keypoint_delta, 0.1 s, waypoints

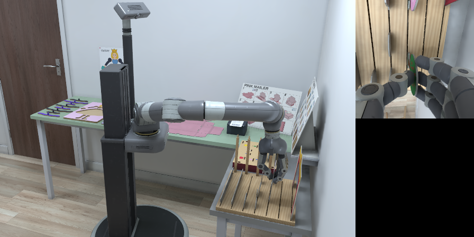R 408 711 1237, 12 99 -4, 93 -12 -33, 0, tips 0 -11 175, 30 10 177, 0 9 178, -30 9 178. Base. Camera 858, 0 35 94, 100 0 0

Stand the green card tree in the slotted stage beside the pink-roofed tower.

R501438520499500500499501500t500519490i500492496m500490496r500489495 B500500500
